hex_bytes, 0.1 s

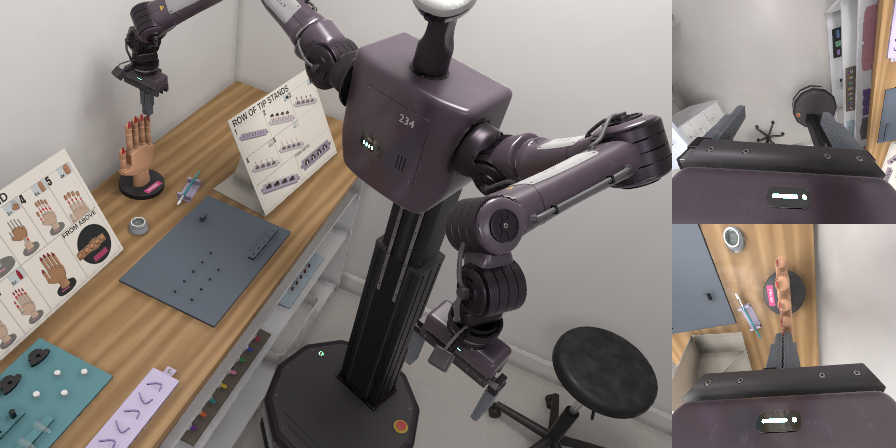R -367 977 1466, 0 100 0, -87 0 49, 1. L 275 739 512, 0 100 0, -72 0 70, 110. Base. Camera 2064, 10 66 74, 99 -15 0

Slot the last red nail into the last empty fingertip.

7FD800819800800800FFF800800800800800800000800800800
